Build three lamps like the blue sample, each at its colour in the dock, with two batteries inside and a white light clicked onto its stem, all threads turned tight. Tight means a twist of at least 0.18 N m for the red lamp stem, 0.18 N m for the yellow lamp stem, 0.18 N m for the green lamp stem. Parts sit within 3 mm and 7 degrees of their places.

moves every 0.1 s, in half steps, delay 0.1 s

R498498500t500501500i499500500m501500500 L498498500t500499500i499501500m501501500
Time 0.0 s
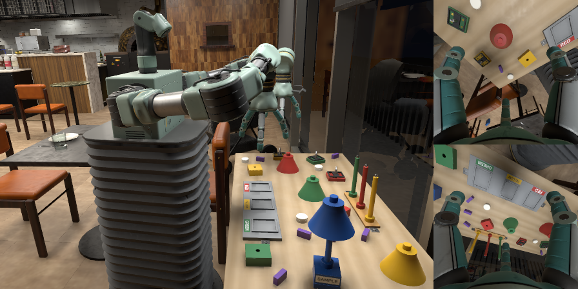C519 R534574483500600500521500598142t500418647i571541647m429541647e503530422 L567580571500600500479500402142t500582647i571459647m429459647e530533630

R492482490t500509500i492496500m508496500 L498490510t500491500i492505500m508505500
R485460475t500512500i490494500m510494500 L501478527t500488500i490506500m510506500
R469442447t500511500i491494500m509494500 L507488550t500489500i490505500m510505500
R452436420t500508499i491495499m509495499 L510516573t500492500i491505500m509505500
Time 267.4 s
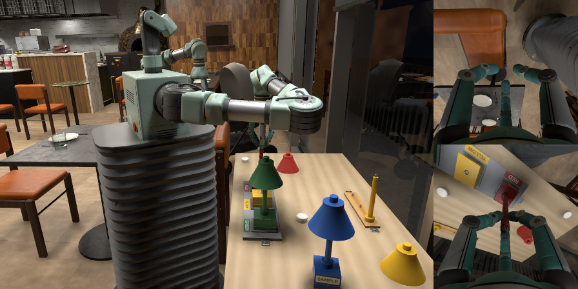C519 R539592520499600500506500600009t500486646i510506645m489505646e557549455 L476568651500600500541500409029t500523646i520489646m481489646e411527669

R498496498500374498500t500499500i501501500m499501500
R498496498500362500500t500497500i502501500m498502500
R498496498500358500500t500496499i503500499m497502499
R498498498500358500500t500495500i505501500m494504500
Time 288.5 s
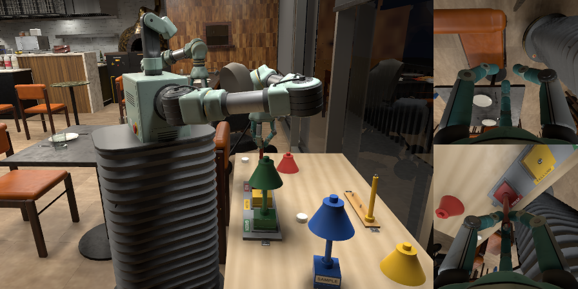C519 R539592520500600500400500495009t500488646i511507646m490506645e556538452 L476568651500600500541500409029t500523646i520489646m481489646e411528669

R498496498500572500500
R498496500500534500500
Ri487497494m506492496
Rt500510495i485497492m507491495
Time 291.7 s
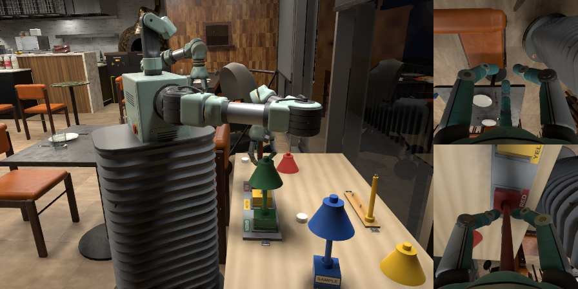C519 R539609521500600500411500545023t500481647i518510647m484510647e556551452 L476568651500600500541500409029t500523646i520489646m481489646e411528669

Rt500506499i494497499m505497499
Rm502499499
Rt500506497i491495496m506496497
Rt500510495i486492492m511494494
Rt500515492i480489487m516490489
Ri480488487m516491490
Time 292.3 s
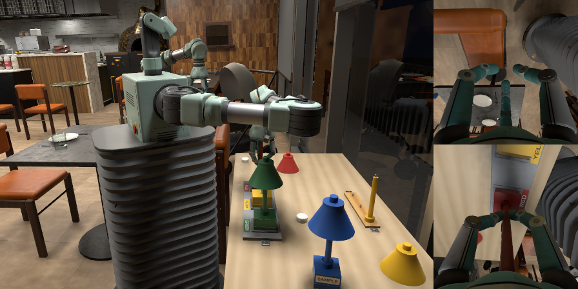C519 R539609520500600500411500545009t500489646i512507647m489506646e556551452 L476568651500600500541500409029t500523646i520489646m481489646e411528669

Ri481489487
R498502498500504500500
R498502498500530500500e500504500
R498502498500554500500
R498502498500558500500
R498502498500548500500
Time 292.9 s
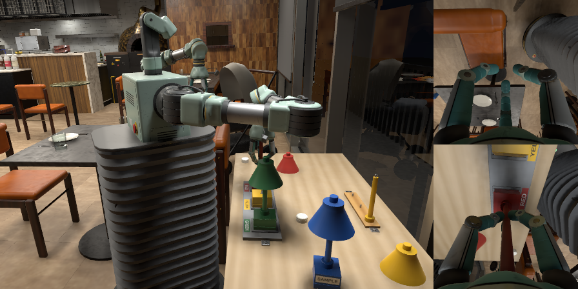C519 R539609520500600500417500556008t500489646i512506647m490507646e556552452 L476568651500600500541500409029t500523646i520489646m481489646e411528669

R496502497500536500500
R498502498500530500500
R498502498500528500500i479492488m513489491
R498502498500528500500
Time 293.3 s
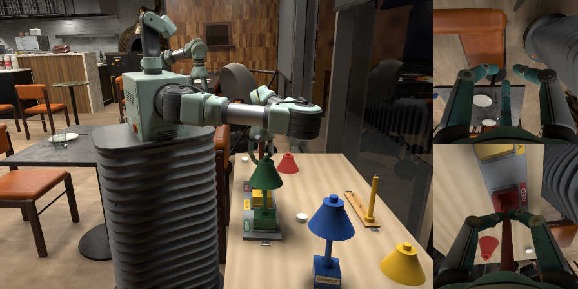C519 R539609520500600500433500574008t500489646i513504647m491508645e556553452 L476568651500600500541500409029t500523646i520489646m481489646e411528669

R496502497500528500500
R496502497500528500500i479493488m512488491
R498502498500526502500
R498502498500526502500i478494488m511488491
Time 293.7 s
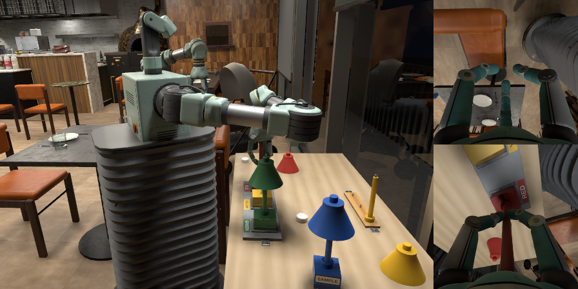C519 R539609520500600500445500583008t500489646i513504647m491508645e556555452 L476568651500600500541500409029t500523646i520489646m481489646e411528669

R498502498500528500500
R496502497500528500500
R498502500500528500500
R498502500500528500500t501513493i478495488m510487492
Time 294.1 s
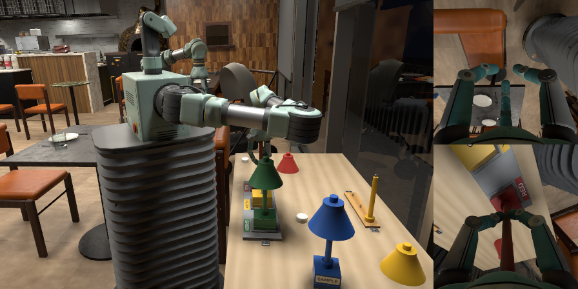C519 R539609520500600500458500591008t500489646i513504647m491508645e556556452 L476568651500600500541500409029t500523646i520489646m481489646e411528669

R498502500500528500500
R498502500500528500500
R498502500500528500500t501513493i477497488m510486492
R498502500500528500500
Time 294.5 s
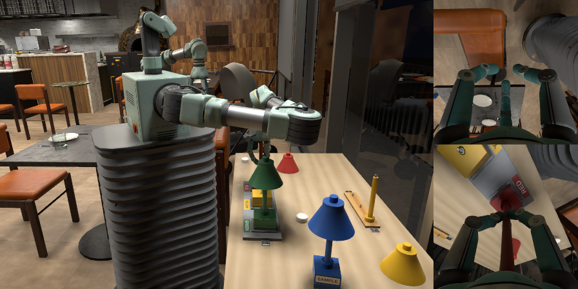C519 R539609520500600500472500596008t500489646i513504647m491508645e556557453 L476568651500600500541500409029t500523646i520489646m481489646e411528669

R498502500500528500500
R498502500500528500500t501513493i477498488m510485491
R498502500500528500500
R498502500500526500500
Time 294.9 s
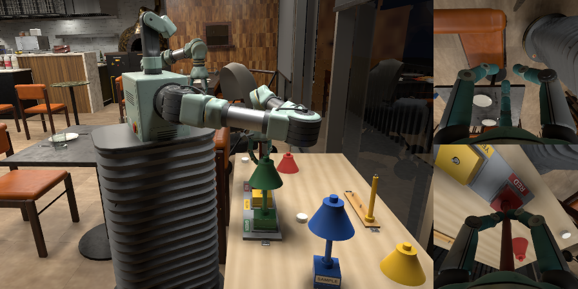C519 R539609520500600500487500599008t500489646i513503647m490507646e556558453 L476568651500600500541500409029t500523646i520489646m481489646e411528669

R498502500500518500500t501512493i477500488m510487491
hold
hold
Rt501513493i476500487m512486490
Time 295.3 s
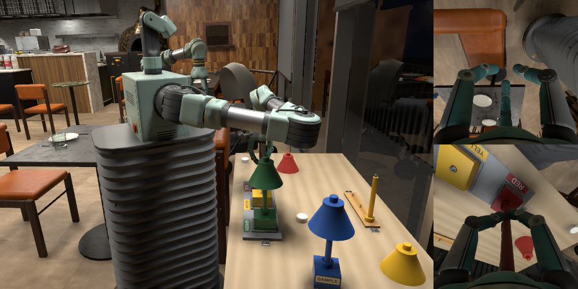C519 R539609520500600500498500600008t500489646i512503647m489506646e556559453 L476568651500600500541500409029t500523646i520489646m481489646e411528669

Rt501514492i474499486m514487489
Rt501514492i474497485m516495491
R501502504502480498500t501506497i488496494m506500498
R503502505504440499500t500498501i502498500m497505503
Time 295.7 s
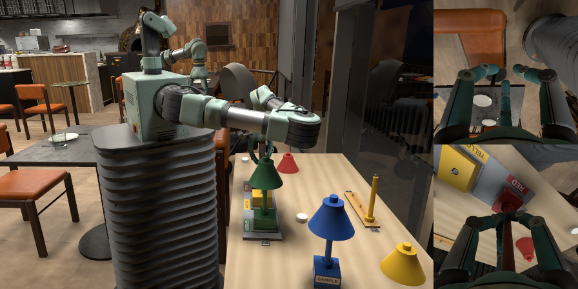C519 R538609519499600499498501600005t500492645i510506646m491494641e556559453 L476568651500600500541500409029t500523646i520489646m481489646e411528669

R503502505504404499500t500497501i503499500m496506503
R502502502504382499500t500496500i504501500m495506502e502464498
R500502500502372498500t500496499i503502499m496506501
R498502500502370498500t500493500i506504500m494508501
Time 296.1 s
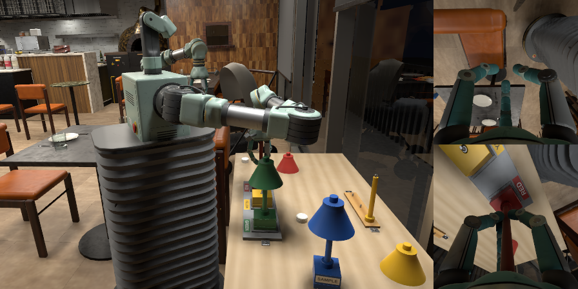C519 R539609520499600500457500590012t500487646i513505647m486498644e556556453 L476568651500600500541500409029t500523646i520489646m481489646e411528669

R498502498500392500500t500493500i505504500m496509502
R498502498500430500500t500495501i503504500m498508502
hold
Ri500501500m500503501
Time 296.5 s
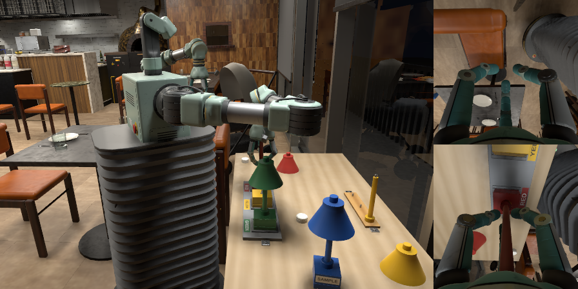C519 R539609520500600500413500548024t500480646i518509646m482507645e556551452 L476568651500600500541500409029t500523646i520489646m481489646e411528669

hold
hold
Rt500504500i497498500m503499500
Rt500510500i491495500m509496500
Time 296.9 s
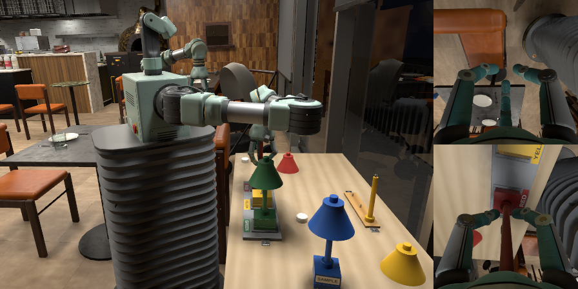C519 R539609520500600500410500544026t500480646i518510646m482510646e556550452 L476568651500600500541500409029t500523646i520489646m481489646e411528669

Rt500507497i491495496m510495496
Rt500502500i498499500m502499500
Rt500502499i498499499m502499499
Rt500513494i484491491m516491491
Rt500524486i471484478m529484478
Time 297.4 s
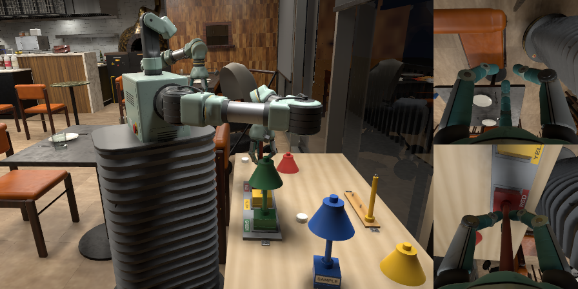C519 R539609520500600500410500544013t500486646i513507646m487507646e556550452 L476568651500600500541500409029t500523646i520489646m481489646e411528669

Rt500528481i466481470m534481470
Rt500526482i467481471
Rt500525483i469482473m532482473
R496502497500504500500t500524484i469482474m531483474
R496502497500528500500i470483475m530484475
R496502497500554500500t500523485
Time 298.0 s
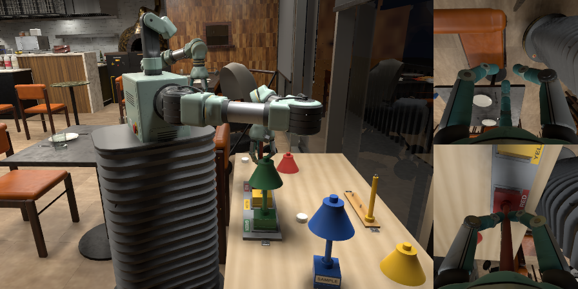C519 R539609520500600500410500544007t500489645i511506645m490505645e556550452 L476568651500600500541500409029t500523646i520489646m481489646e411528669

R498502498500558500500i471483476m529484476
R498502498500548500500i470484476
R496502497500536502500
R496502497500532502500i469487476m526482477
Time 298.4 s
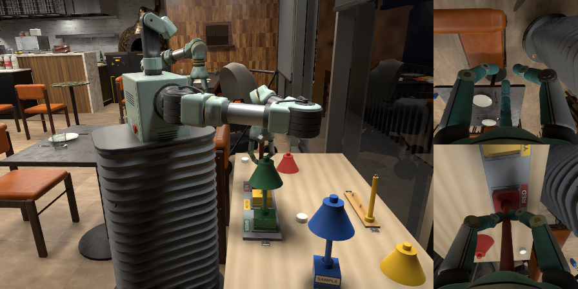C519 R539609521500600500426500567007t500489645i512504645m492507645e556553452 L476568651500600500541500409029t500523646i520489646m481489646e411528669

R496502497500530502500
R496502497498528502500t500522486i468489477m524481478
R496502497498528502500
R496502497498528502500
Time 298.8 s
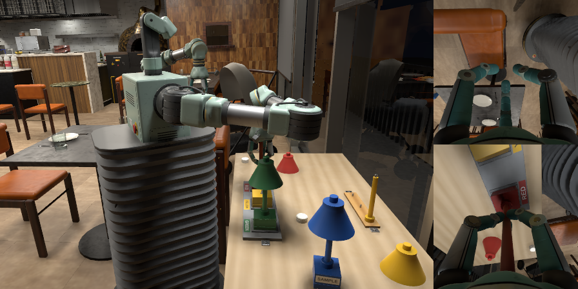C519 R539609521500600501438500579007t500489645i513502645m493508645e556554452 L476568651500600500541500409029t500523646i520489646m481489646e411528669

R496502497500530502500i467491477m522479479
R496502497500528502500
R496502497500528502500i466493477m522477479
R498502498500528502500
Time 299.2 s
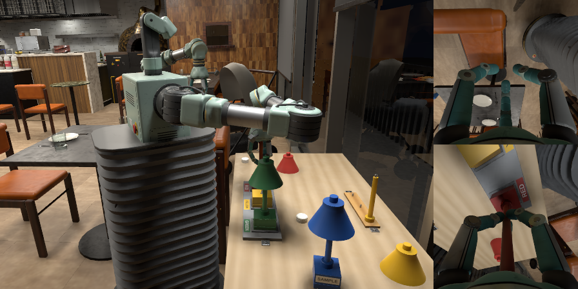C519 R539609520500600500451500587008t500489645i513502645m493509645e556555453 L476568651500600500541500409029t500523646i520489646m481489646e411528669

Rt501521486i466494477m521476478
R498502498500512500500
Rt501521487i466496478m520475479
Rt501521487m520474479
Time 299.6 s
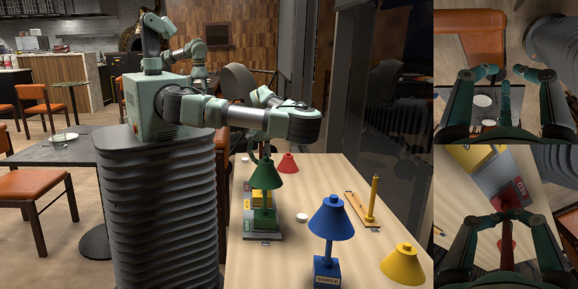C519 R539609520500600500461500592008t500489645i513502645m493509645e556556453 L476568651500600500541500409029t500523646i520489646m481489646e411528669

Rt501521486i465496477
Rt501521486i465497477m519473478
Rt501511494i480497490m512487490
Rt500500501i500499500m501500500
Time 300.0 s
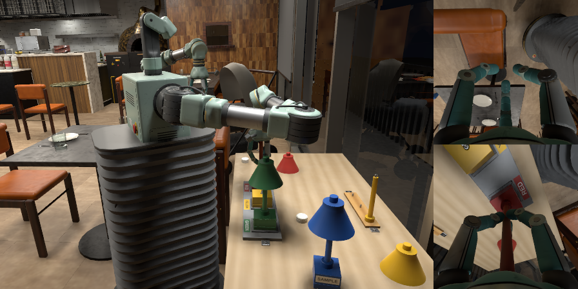C519 R539609520500600500462500593009t500489645i514502645m493510645e556556453 L476568651500600500541500409029t500523646i520489646m481489646e411528669

Rt500499500i501501500m499501500
Rt500498500i502502500m498501500
Rt500497499i502503500m497501500
Rt500491500i506506500m491503500
Rt500482501i513512501m482506501
Rt500482501i513511501m482506501
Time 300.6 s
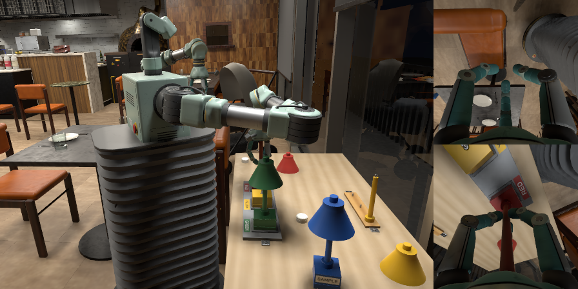C519 R539609520500600500462500593017t500484645i517505646m489512645e556556453 L476568651500600500541500409029t500523646i520489646m481489646e411528669

Ri509509501m487504501
hold
hold
hold
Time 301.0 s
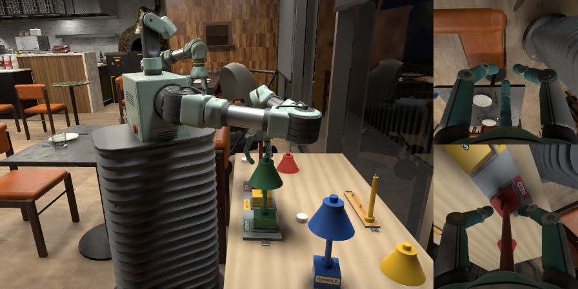C519 R539609520500600500462500593051t500466646i529516647m472517647e556556453 L476568651500600500541500409029t500523646i520489646m481489646e411528669

R498486498m499500500
R498458498
R498424500
R498390500
R498372502
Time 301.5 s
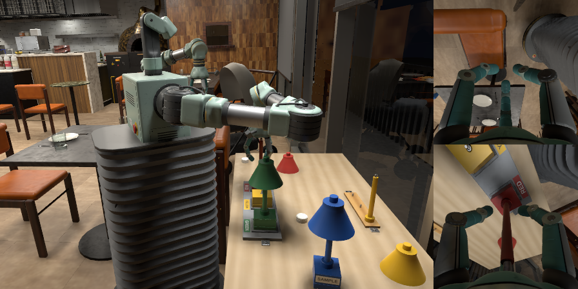C519 R539604520500600500463500593051t500466646i529516647m471517647e557553453 L476568651500600500541500409029t500523646i520489646m481489646e411528669

R497364506
R494386529500492500500
R489430569500484502500
R484478603500476502500
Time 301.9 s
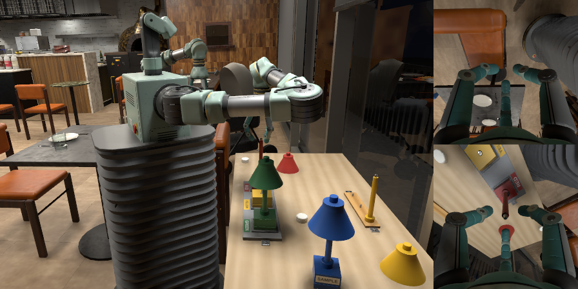C519 R539583522500600500462500592052t500466646i529516647m471517647e557540456 L476568651500600500541500409029t500523646i520489646m481489646e411528669

R482514625500476500500
R481536629500476500500
R482548627500478500500
R480556623500480500500
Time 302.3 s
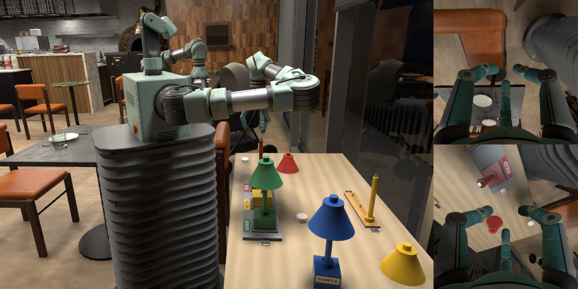C519 R536582541500600500450500587052t500466646i529516647m471517647e561538477 L476568651500600500541500409029t500523646i520489646m481489646e411528669

R481560621502480498500
R481564619502482498500
R484568617502482498500
R484572615502482500500
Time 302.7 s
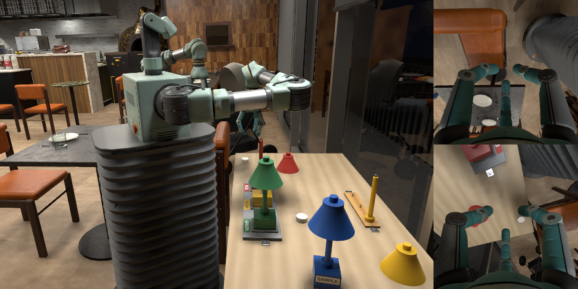C519 R534592561500600499440500580052t500466646i529516647m471517647e560543498 L476568651500600500541500409029t500523646i520489646m481489646e411528669

R484576613502480500500
R483578607502480500500
R485582601502480498500
R487582587502484498500
